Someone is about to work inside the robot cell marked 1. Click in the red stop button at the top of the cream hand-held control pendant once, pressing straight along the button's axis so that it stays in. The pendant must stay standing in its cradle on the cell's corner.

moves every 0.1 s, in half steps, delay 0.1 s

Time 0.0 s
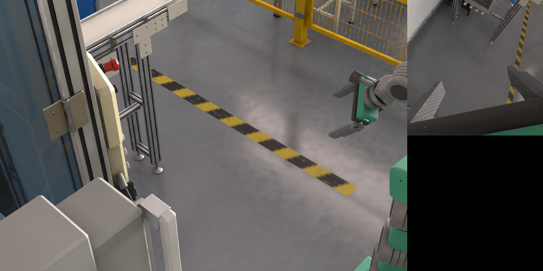C542 R580774564455576547520457588110e602746456

hold
R500496500
R500484500e500484500
R500468500e500466500
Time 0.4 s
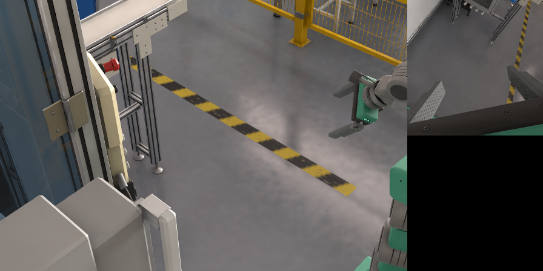C542 R580774564455576547520457588110e602746456

R500452500e500454500
R500444500e503452507
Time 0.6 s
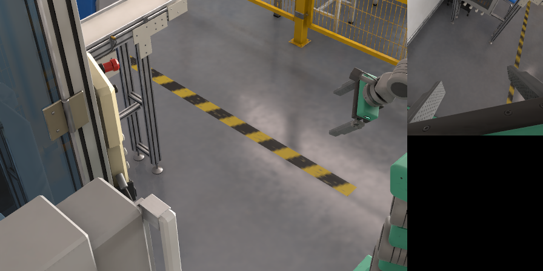C542 R580771564455576547520457588110e602744456

R500446500e501454506
R500452500e500454503
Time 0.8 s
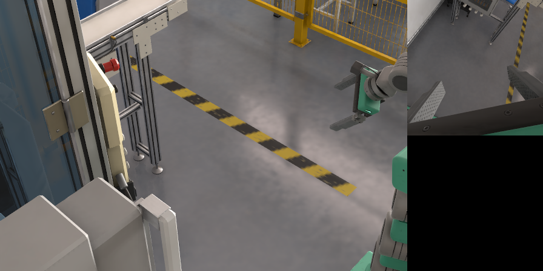C542 R580766564455576547520457588110e602739457

R500454500e500454500
R500454500e500454500
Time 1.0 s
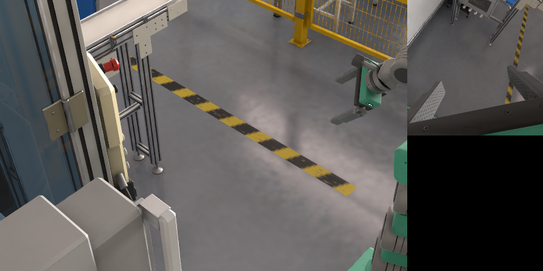C542 R580761564455576547520457588110e602734457

R500454500e500454500
R500456500e500454500
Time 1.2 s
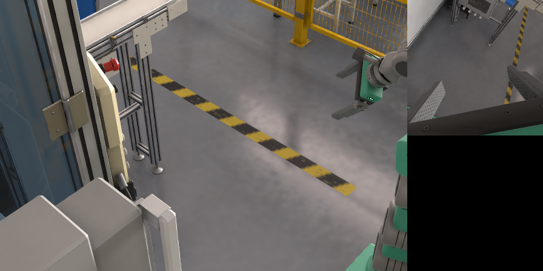C542 R580756564455576547520457588110e602730457

R500458500e500454497
R500466500e497456493
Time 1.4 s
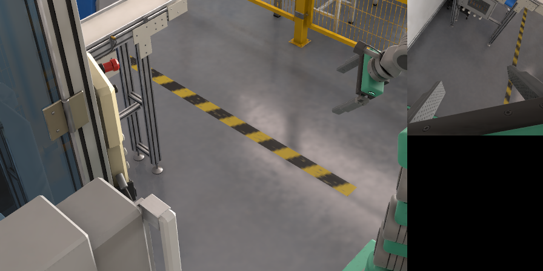C542 R580752564455576547520457588110e602725457

R500478500e497468493
hold
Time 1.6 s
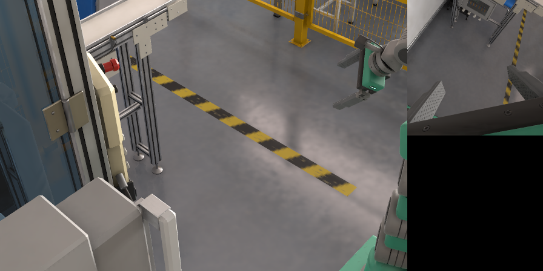C542 R580748564455576547520457588110e602721457

hold
hold
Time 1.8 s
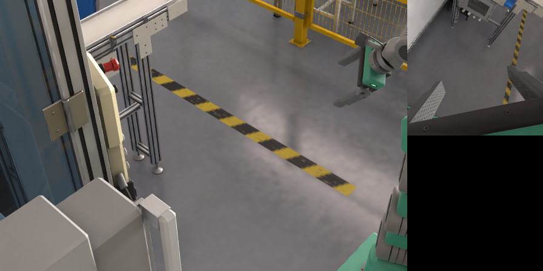C542 R580747564455576547520457588110e602719456

hold
hold
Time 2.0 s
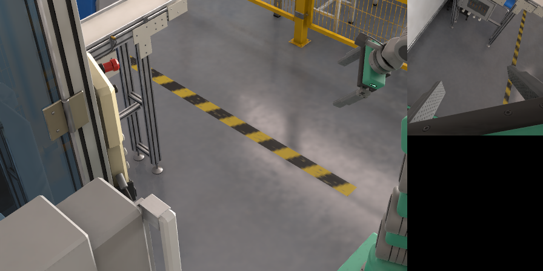C542 R580747564455576547520457588110e602719456

R477490494502496504460
R453478486505490506460
R421464476509482511460
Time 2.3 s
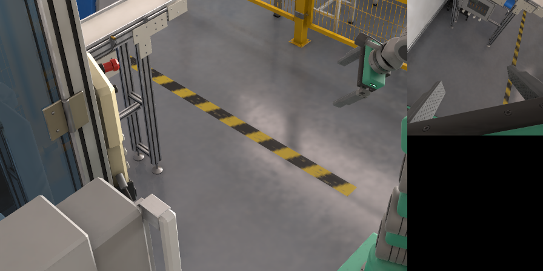C542 R579747564454575547519457588110e602719456

R403454468511478515500
R388446460512474518460
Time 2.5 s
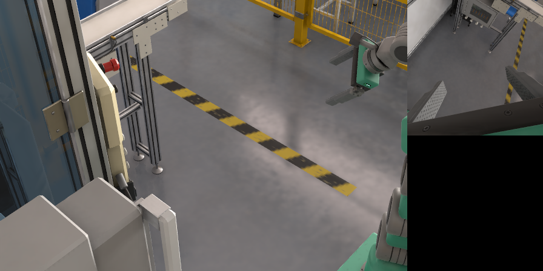C542 R572744562450573547516455588100e603720455

R388442457511472520460
R389440456511470523460
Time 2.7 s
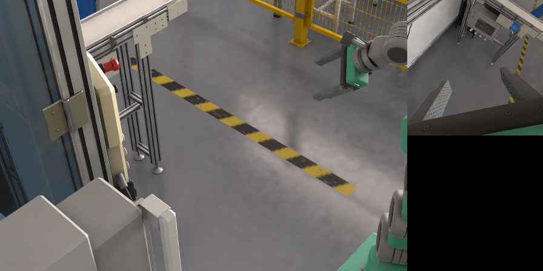C542 R561739558442568545512452587082e604720453

R392440455511468523460
R393438451511468523460
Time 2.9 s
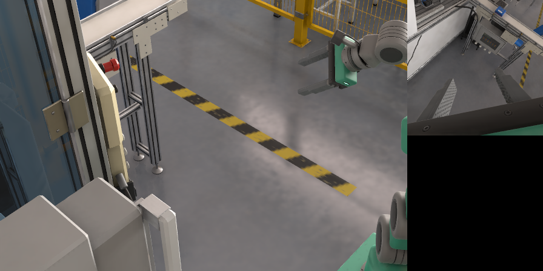C542 R551733554434563541506450586064e606720452

R394436449508468523460
R397434449508468523460
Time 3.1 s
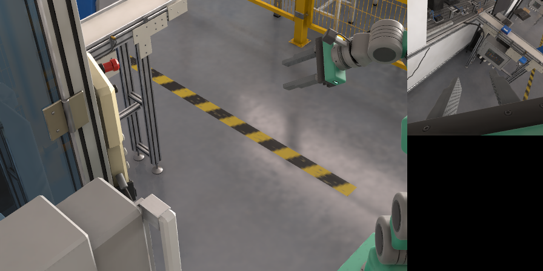C542 R540727549426557536501447585046e608720453

R398432447508468523463
R400432444507468525500
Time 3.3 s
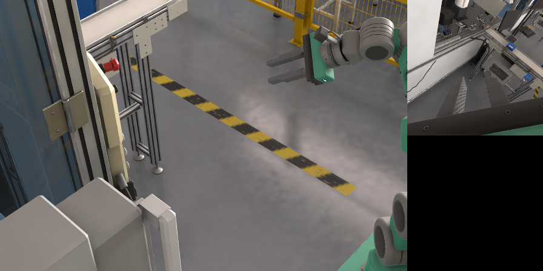C542 R530721544419550529496445583028e610719455

R402432441505470523500
R407432441504470522500
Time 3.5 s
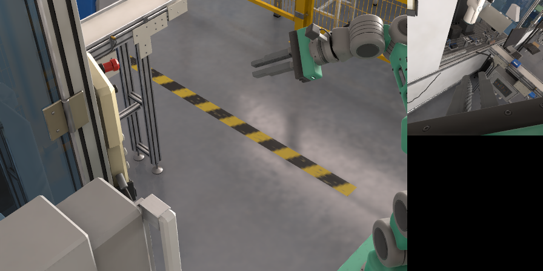C542 R520714539413544522491442581010e612718458

R406430439504470522500
R406430439503470524500
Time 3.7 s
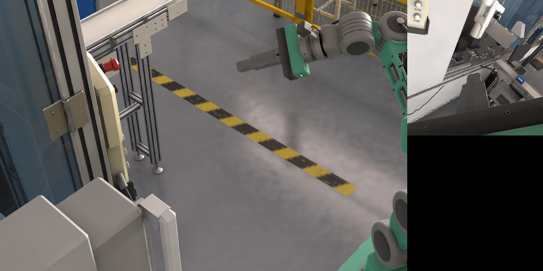C542 R511708533408538514487441579000e613718462

R409430438503470524500
R410432436503470524500
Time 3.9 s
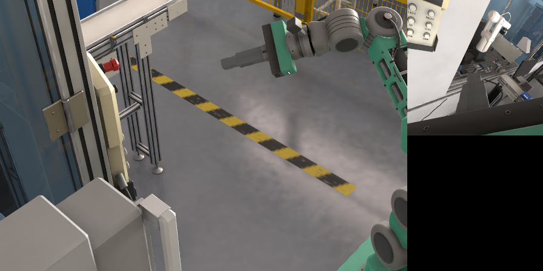C542 R502701527405531505484439577000e612717467

R410432436503470524500
R410434434501470523500
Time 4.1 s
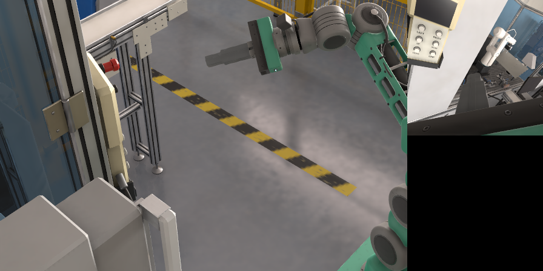C542 R493694521403524495481437575000e610717472

R411436432500470524500
R409440431500470524500
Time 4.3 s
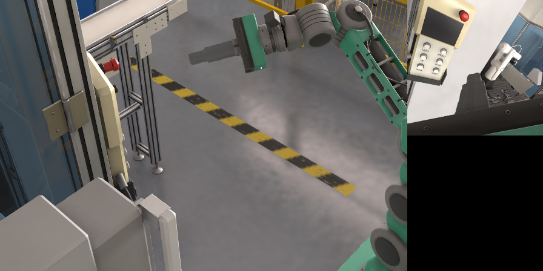C542 R485688514403518486478435572000e606717478

R409444431500470524500
R413452436500472524500
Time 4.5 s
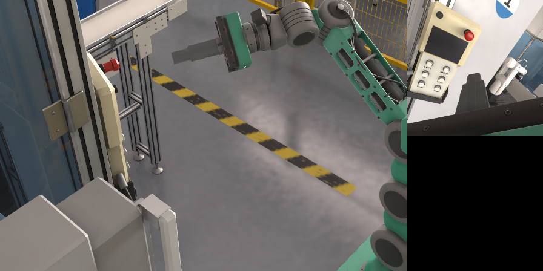C542 R476682507403511477476433570000e601718483

R420462443498476523500
R436474455497480518500
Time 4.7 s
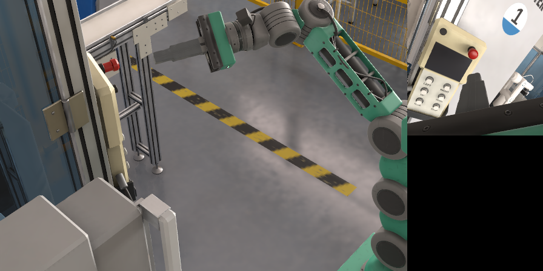C542 R467677501406504467474431568000e593720489

R453482466498484513500
R473492483
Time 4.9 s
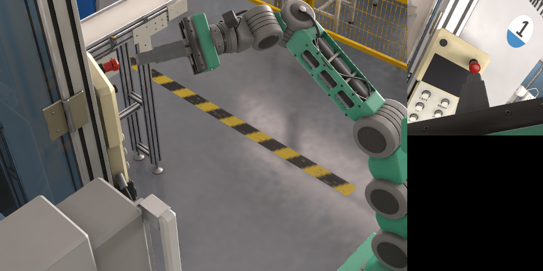C542 R461675496408498461473430566000e587722493

R489496495
hold
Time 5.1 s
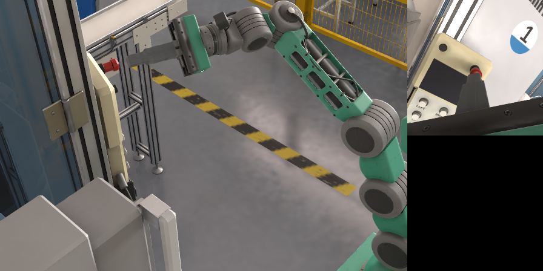C542 R457674494410496458473430565000e582724495

R502498501500500503500
hold
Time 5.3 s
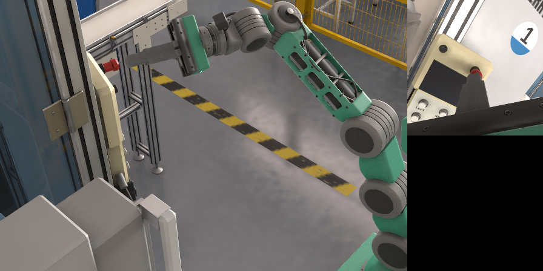C542 R457673493410495457473429565000e582724495

hold
hold
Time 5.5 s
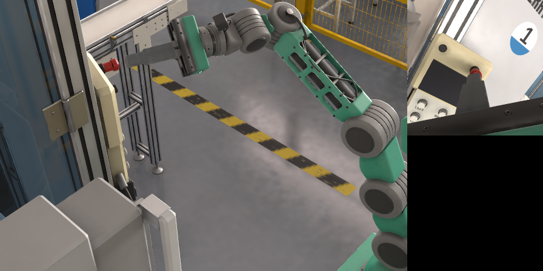C542 R457674494410494457474429565000e583724495

hold
R499500502
R496500502
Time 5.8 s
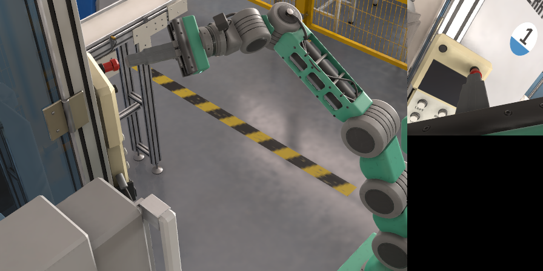C542 R457674494410494457474429565000e583724495

R492500501
R487500501
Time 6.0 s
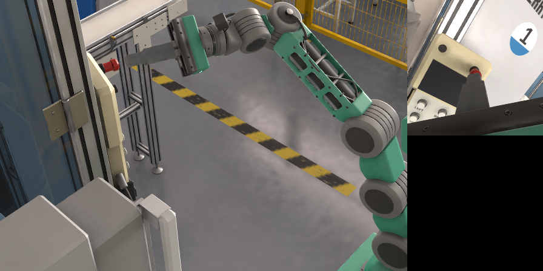C542 R457673494410494457474429565000e582724495

R488500499
R491500496
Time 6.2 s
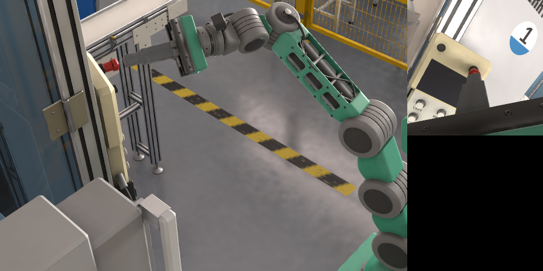C542 R456674494410494457474429565000e581725496

R492500494
R490500493
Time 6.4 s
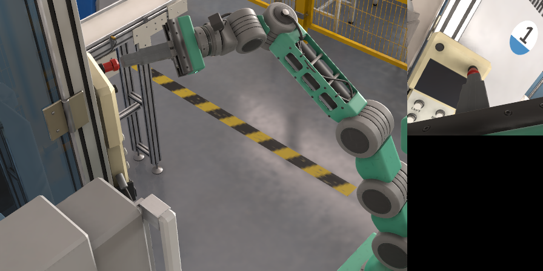C542 R455674494410494457474429565000e580725496

R489500495
R491500496
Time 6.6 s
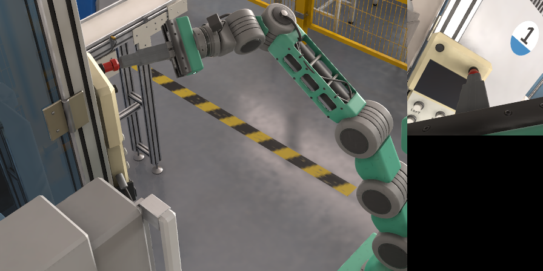C542 R454674493410494457474429565000e579726496

R491500496
R489500495
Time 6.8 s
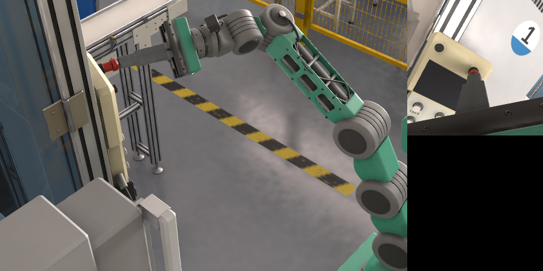C542 R453674493410494457474429565000e578726496

R486500492
hold
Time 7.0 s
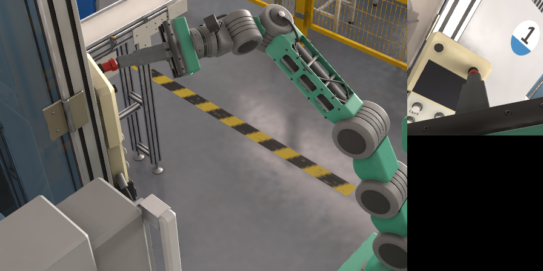C542 R453674493410494458474429565000e578726496

hold
hold
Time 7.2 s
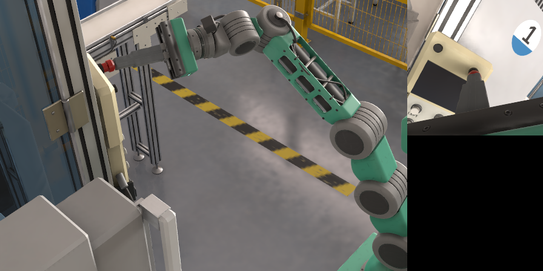C542 R451674492410494457474429565000e577727497

hold
hold
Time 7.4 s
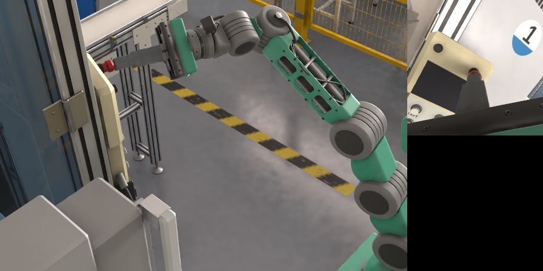C542 R451674492410494457474429565000e577727497

R511500505
R525500513500500500540
R544498524500500500540
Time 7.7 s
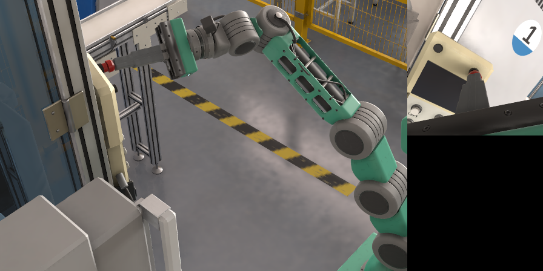C542 R452674492410494457474429565000e577727496

R557498530500500500540
R565500536500500500540
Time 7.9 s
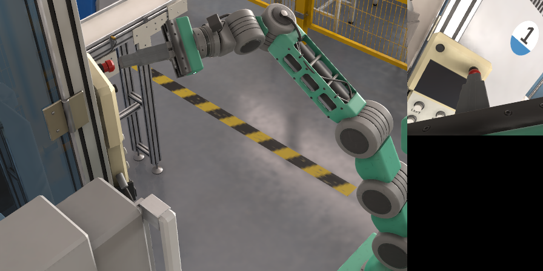C542 R456674494410494457474429565002e581725496

R569502537500500500540
R568500536500500500540
